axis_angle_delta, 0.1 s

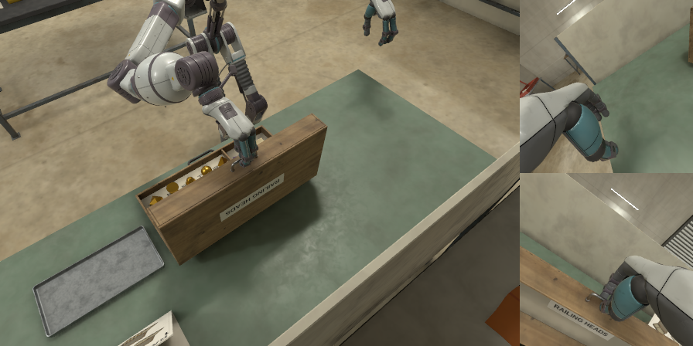R 886 -466 339, 19 -1 -98, 98 2 19, 1, tips 22 47 153, 30 69 154, 5 69 155. L 661 296 301, 0 -1 -100, -100 -1 1, 60, tips 21 -18 153, 30 -98 155, 6 -99 155. Base. Camera 1421 -769 1056, -51 33 -79, 58 81 -4

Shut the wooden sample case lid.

right position: -2.5 0.0 0.6; rotation: 0.18 -0.98 0.00 2.9; gripper: 0.0; thumb: 0.3 2.5 -1.0; index: -0.1 -1.6 -0.7; middle: 0.1 -0.9 -0.5
left position: -0.1 0.0 0.1; rotation: 0.54 -0.83 0.14 0.1; thumb: 0.0 0.0 0.0; index: 0.0 0.1 0.0; middle: 0.0 0.0 0.0
base: 0.0 0.0 0.0
